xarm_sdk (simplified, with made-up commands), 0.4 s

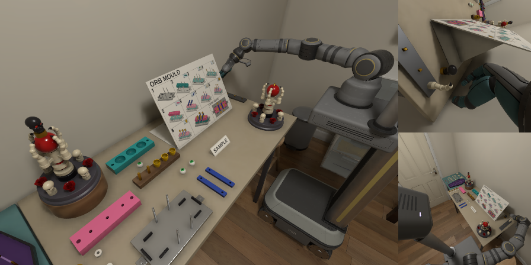R 695 111 898, 47 1 -88, -2 100 0, 18, tips 13 18 105, 13 61 105, 5 36 62. Base. Camera 83 1041 1400, 49 -59 -64, -77 -64 0
arm.set_servo_cartesian([695.3, 111.0, 898.2, 179.8, 28.1, -178.7])
arm.set_gripper_position(186)
arm.move_thumb(13.1, 18.2, 104.5)
arm.move_index(13.1, 60.6, 105.5)
arm.move_middle(5.3, 36.3, 62.4)
base.move(0.0, 0.0, 0.0)

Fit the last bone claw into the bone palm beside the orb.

arm.set_servo_cartesian([690.0, 111.2, 857.8, 179.8, 28.1, -178.1])
arm.set_gripper_position(190)
arm.move_thumb(13.2, 17.8, 104.5)
arm.move_index(13.1, 60.8, 105.4)
arm.move_middle(5.2, 36.4, 61.9)
base.move(0.1, -0.1, 0.0)
